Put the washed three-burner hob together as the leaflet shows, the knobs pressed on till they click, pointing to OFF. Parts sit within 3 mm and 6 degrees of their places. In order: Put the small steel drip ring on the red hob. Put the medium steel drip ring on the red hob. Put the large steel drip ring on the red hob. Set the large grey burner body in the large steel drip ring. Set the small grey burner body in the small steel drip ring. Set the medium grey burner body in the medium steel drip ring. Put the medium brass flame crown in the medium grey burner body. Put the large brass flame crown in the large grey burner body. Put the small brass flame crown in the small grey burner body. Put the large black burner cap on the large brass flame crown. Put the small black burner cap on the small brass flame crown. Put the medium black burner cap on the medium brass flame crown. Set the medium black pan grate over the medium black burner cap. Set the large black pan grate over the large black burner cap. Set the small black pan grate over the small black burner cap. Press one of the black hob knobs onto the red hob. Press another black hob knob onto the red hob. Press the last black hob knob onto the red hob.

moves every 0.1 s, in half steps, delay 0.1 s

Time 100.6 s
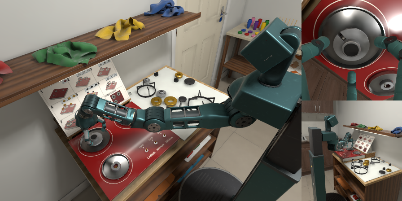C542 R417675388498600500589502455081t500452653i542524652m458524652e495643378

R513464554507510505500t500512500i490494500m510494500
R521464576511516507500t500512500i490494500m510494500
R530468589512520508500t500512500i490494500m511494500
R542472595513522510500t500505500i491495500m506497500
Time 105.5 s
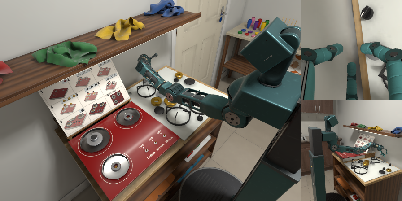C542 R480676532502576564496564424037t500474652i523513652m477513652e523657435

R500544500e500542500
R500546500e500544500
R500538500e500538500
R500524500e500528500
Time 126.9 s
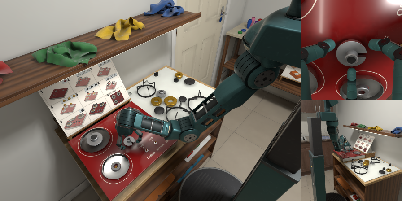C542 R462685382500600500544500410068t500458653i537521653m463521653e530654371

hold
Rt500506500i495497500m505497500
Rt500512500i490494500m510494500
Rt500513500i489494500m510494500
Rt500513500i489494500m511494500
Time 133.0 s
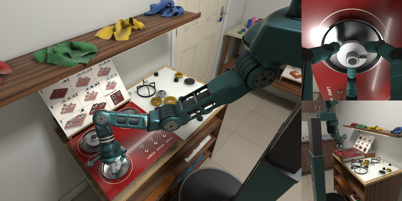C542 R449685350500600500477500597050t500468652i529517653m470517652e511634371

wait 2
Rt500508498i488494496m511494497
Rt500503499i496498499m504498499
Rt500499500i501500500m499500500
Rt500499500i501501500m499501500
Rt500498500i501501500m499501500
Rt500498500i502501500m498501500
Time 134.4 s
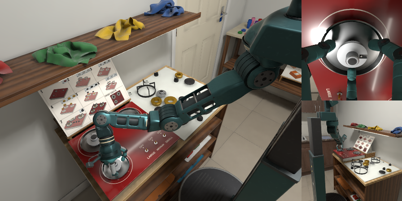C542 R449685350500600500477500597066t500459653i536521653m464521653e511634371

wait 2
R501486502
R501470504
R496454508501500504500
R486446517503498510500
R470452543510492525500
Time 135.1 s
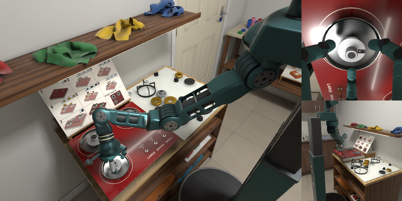C542 R448678351497600501477499597066t500459653i536521653m464521653e510633371

R455464568516486538500
R454472582521480545500
R458474590526478546500
R464472592530478545500
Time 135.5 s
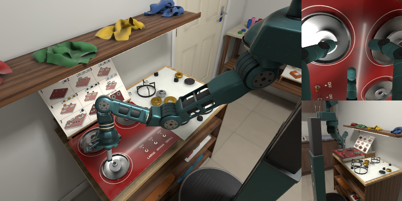C542 R439671365470595510469480593066t500459653i536521653m464521653e513637376

R471470594533478543500
R480464592538476539500
R488462595541476536500
R498460595544476534500
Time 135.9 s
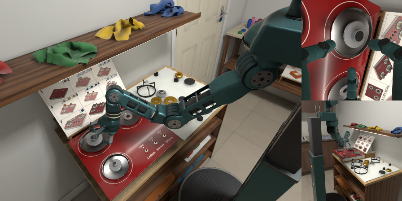C542 R433664385441577524465449579066t500459653i536521653m464521653e519643381

R505458594547476529500
R515458594550476523500
R523460593554476518500
R530466595556476511500
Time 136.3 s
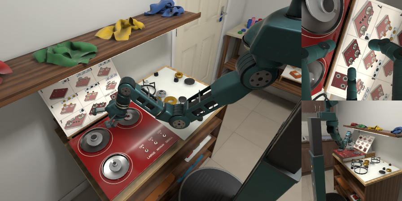C542 R434654405423554534466421550066t500459653i536521653m464521653e525649386

R534472597558476501500
R538482599558476491500
R541492599557478484500
R542504598555480475500
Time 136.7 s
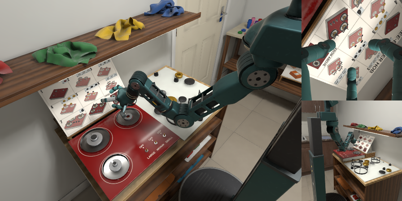C542 R441649426417540538460409509066t500459653i536521653m464521653e531652391

R544514596550480466500
R544526594544480459500
R544534591540482454500
R546538587533484452500
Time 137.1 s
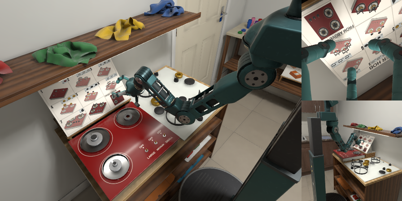C542 R450653446421547541441425472066t500459653i536521653m464521653e533652397

R546542584528484449500
R549544581521486447500
R554548577516486445500
R558546574511486444500
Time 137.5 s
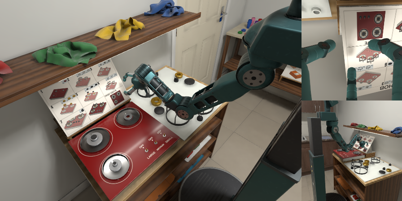C542 R461662463437565543423457453066t500459653i536521653m464521653e533650403

R563546570507486442500
R568542566504486442500
R572540562501486442500
R576534557500486443500
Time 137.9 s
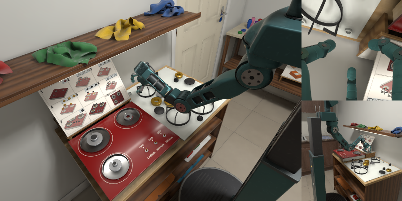C542 R477673479468586540419496442066t500459653i536521653m464521653e532646410

R582532552497488443500
R586530548494488443500
R587528545491488445500
R579524539490490451500
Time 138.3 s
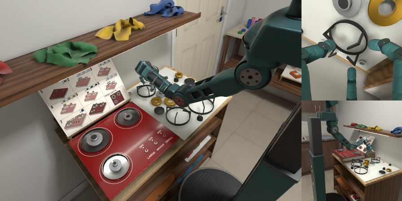C542 R493679488497594535427522435066t500459653i536521653m464521653e532642416

R567524530490490456500
R548526520492492468500
R533526512496496480500
R517516504498498491500
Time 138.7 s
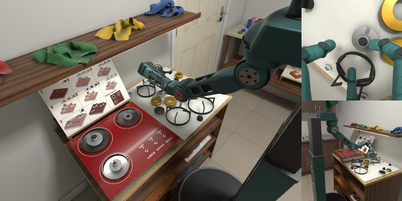C542 R506684494521593529440536429066t500459653i536521653m464521653e532639419

hold
R500500500500500500500
hold
hold
hold
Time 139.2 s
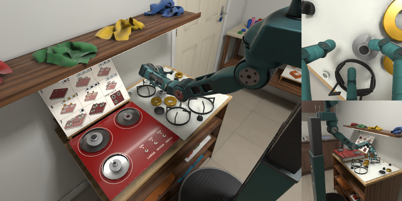C542 R508686494523593529441537428066t500459653i536521653m464521653e532639420

hold
R501518494500502500500t500505500i495497500m505497500
R500534490502504499500
R500544490t500505500i495497500
R499538496t500505500i495497500m505497500
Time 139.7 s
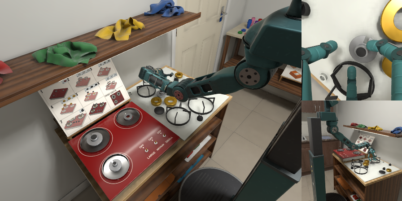C542 R508692493524592529440538429055t500464653i531518653m469518653e532639419

R502530499t500502500i498499500m502499500
R501518502t500504499i494497499m505497499
R501510502t500502500i498499500m502499500
R500506500t500504499i495497499m504498499
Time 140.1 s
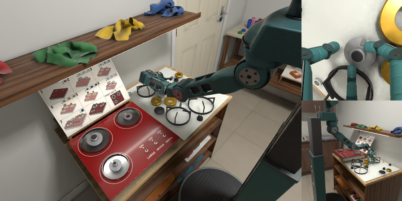C542 R508696493524593529440538429047t500468652i527516652m473516652e532639419

Rt500507498i491495497m509495497
Rt500500501i501500500m500500501
Rt500498501m498501501
hold
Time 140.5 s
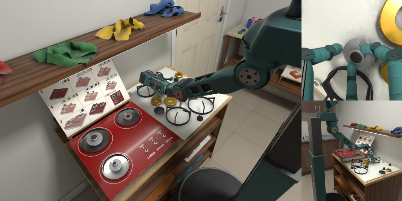C542 R508696493524593529440538429042t500470652i525515652m475514652e531639419

hold
Rt500503500i498499500m502499500
R500502500t500509500i493496500m504498500
Rt500505500i491495500
Rt500505500i496498500m504498500
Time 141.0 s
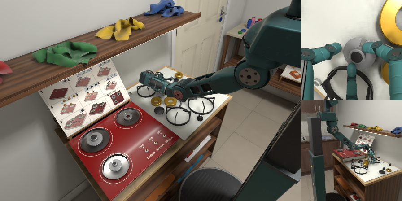C542 R508696492524593529440538429035t500475653i522513653m476514652e531639419

Rt500504500i501501500m504498500
Rt500501499i498499499m501499499
Rt500503498i493496497m505497497
Rt500507497i487492495m510494495
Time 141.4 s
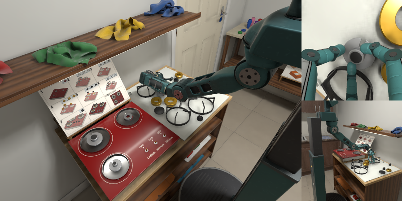C542 R508696493524593529440538429032t500478652i522513653m478513652e531639419

Rt500511495i481489491m516491492
Rt500509496
hold
R500496503t500501500i484491492
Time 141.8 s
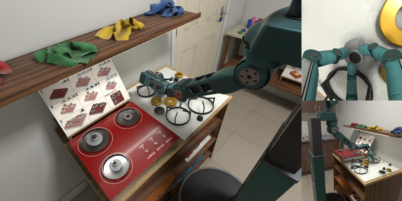C542 R508696492524593529440538429023t500488647i520511652m478513652e531639419

R500484503
R496468501
R484458487498494501500
R472452469495486504500
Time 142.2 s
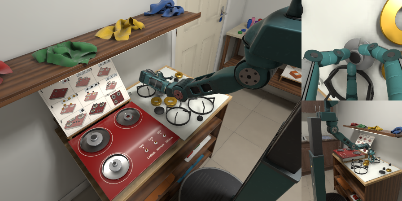C542 R507692493524593529440538429023t500488648i519511652m478513652e532640419

R458456444489478506500
R447462424487470506500
R446468413485464504500
R450472409485460504500
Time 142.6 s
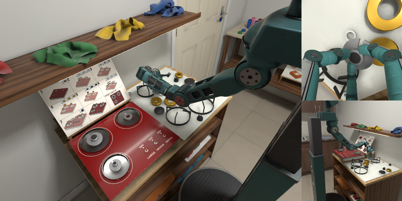C542 R497683478514596525455529415023t500488648i519511652m478513652e532646410

R458474405487456506500
R464474403488454505500
R467474400490452503500
R467474400491448502500
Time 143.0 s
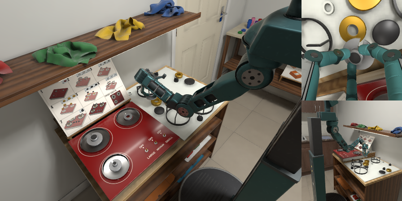C542 R489678460505598521480521404023t500488648i519511652m478513652e535653400

R470478405494446502500
R473480411497446503500
R471482415498446501500
R468482420500446503500
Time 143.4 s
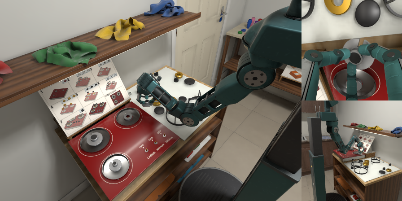C542 R483674441497598518518518403023t500488648i519511652m478513652e539657391

R465484423503446503500
R463486424504446505500
R457488426505446503500
R451490426507446505500
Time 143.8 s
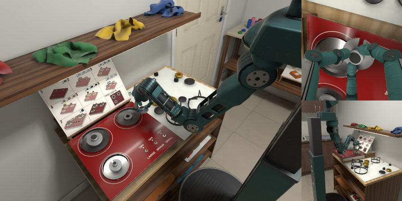C542 R475671425488598518553521418023t500488648i519511652m478513652e541660385

R447492424506448508500
R446494420506448511500
R444496414507448512500
R447500411507448512500
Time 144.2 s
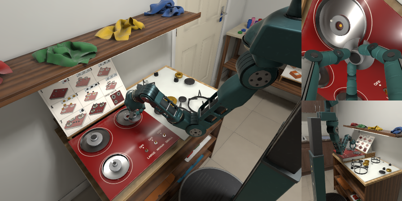C542 R464669408476596516578529445023t500488648i519511652m478513652e542661380

R455508418506454511500
R465518430505462512500m516491493
R481530456502476509500
R493536480
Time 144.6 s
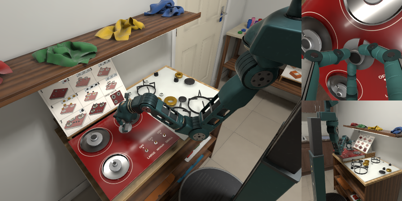C542 R454672392465593512588537472023t500488648i519511652m478513652e546663377

R498524494
hold
hold
hold
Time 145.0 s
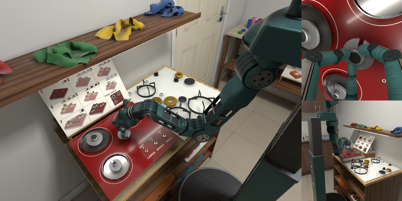C542 R454676391464593511589538474023t500488648i519511652m478513652e547663377

R501500502498502504500
R502504499496508508500
R503506497495510509500
hold
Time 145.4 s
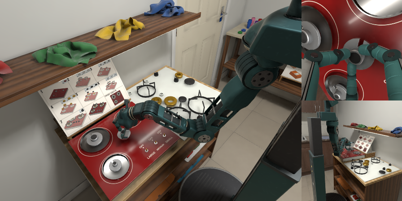C542 R454677390460591510585541468023t500488648i519511652m478513652e550664376

R500504500
R500508500
R500512500
R500512500
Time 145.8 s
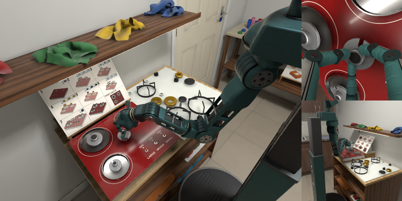C542 R454679390459591510585542468023t500488648i519511652m478513652e551665376

R500512500
R500512500
R500510500
hold
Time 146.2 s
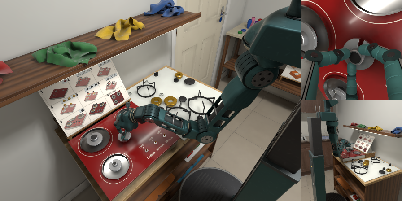C542 R454681390460591510585542468023t500488648i519511652m478513652e552665376

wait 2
R500500500t500498501i487493494m513492494
Rt500490503i496498498m505497498
Rt500484504i505503500m498501500
Rt500484504i507504501m496502501
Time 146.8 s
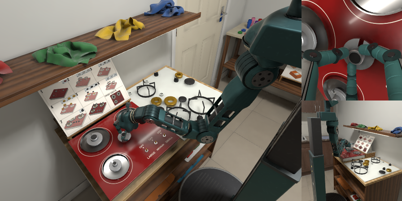C542 R454681390459591510585542468030t500480650i521512652m477513652e552665376

Ri507504500m496503500
Rt500496501i506503501m496502501
Ri505503501
hold
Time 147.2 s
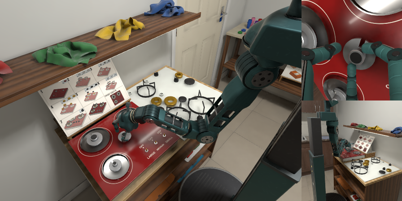C542 R454681390459591510585542468043t500470653i526515652m474515652e552665376

Ri504502501
Ri504502501
Rm498501500
hold
hold
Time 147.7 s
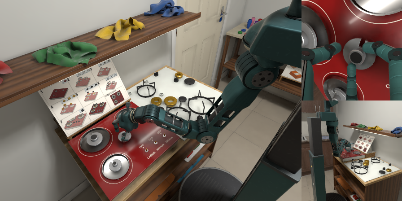C542 R454681390459591510585542468044t500470653i527515652m474515652e551665376

Ri503502502
R501498502t500495500i507504502m494503501
R501484502t500490500i513508501m488507501
R500474503t500485500i519511500m482510500
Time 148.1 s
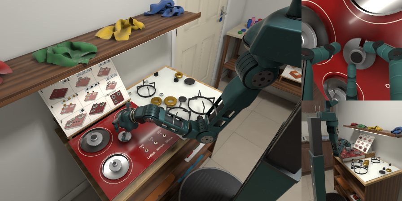C542 R454679390459591510585542468061t500463653i535520654m467519653e551665376

R497476505498508494500t500483500i516509499m484509500
R496484508495516488500t500487500i509505499m490506500
R495490507493524485500i502501499m496502500
R496494508494528484500
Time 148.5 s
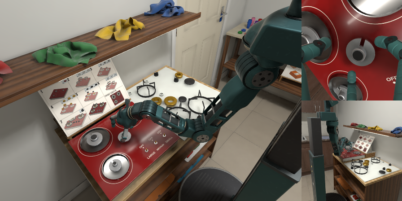C542 R454676392467594511584535459088t500449653i546527653m454526653e544662376

R496492508494532484500
R499490508493532485500
R501488507493534488500
R501490504494534489500
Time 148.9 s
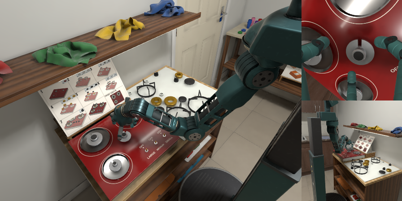C542 R454674394480597513573523436088t500448653i545526652m455526653e535657375

R500492503495534491500
R500494503496534493500
R501494502498534494500
R501494502498536494500
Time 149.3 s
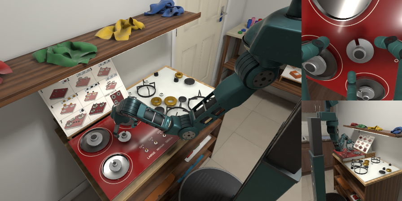C542 R454673394489598514557518419088t500448653i545526652m455526653e529653374

R503496503499536496500
R501498502502536496500
R501500502503534497500
R500500503504534499500
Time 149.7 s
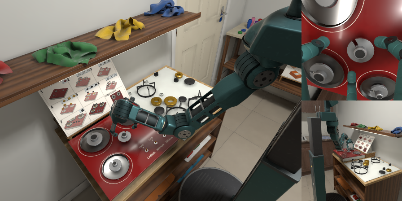C542 R455672395494598516537517409088t500448653i545526652m455526653e524648372

R501500504506534501500
R503500503507534502500
R503500503508530504500
R501500504507526502500
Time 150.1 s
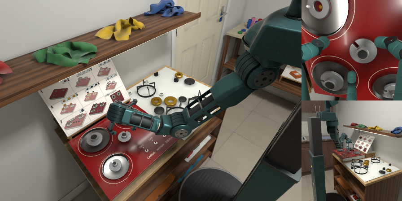C542 R455672395497598522515522404088t500448653i545526652m455526653e520645370

R501502504507520502500
R500504503504514502500
R501504502
hold
